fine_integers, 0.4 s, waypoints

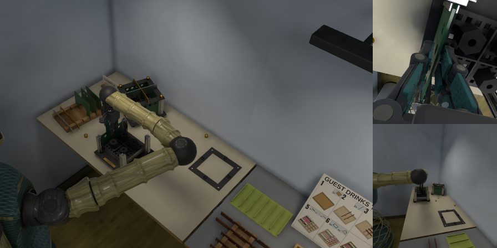R 631 -354 912, 0 0 -100, -67 -75 1, 14. Base. Camera -675 -596 2332, 69 -7 -72, -2 -100 8
63119,-35425,91220,29304,-11166,-37,1397,0,0,0

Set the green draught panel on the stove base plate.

65112,-33736,95941,30069,-8999,30,3201,3,0,2
